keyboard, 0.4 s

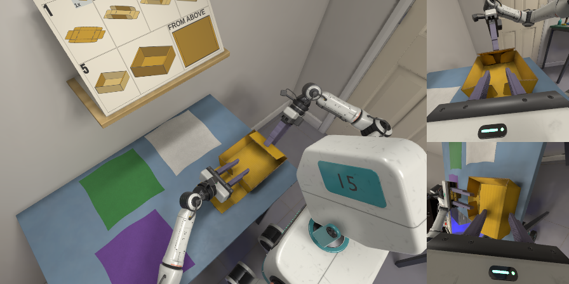R 259 897 579, -52 71 -47, 53 70 47, 64. L 131 900 467, 72 26 64, 66 1 -75, 45. Base. Camera 969, 2 84 54, 100 -2 0

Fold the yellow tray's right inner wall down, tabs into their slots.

R> d2 r1 w3 k1 j1 x3 L> x5
